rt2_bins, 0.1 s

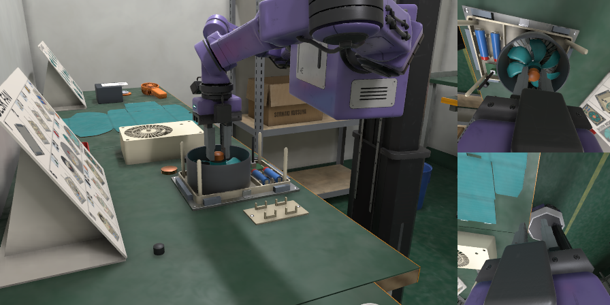R 312 -385 918, 0 0 -100, -85 -53 0, 31. L 391 153 883, 0 0 -100, 98 19 0, 24. Base. Camera 508 963 1163, -16 -93 -32, -98 17 -1

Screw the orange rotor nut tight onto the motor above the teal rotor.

0 128 128 128 128 128 128 172 128 128 128 128 128 129 150 128 128 128
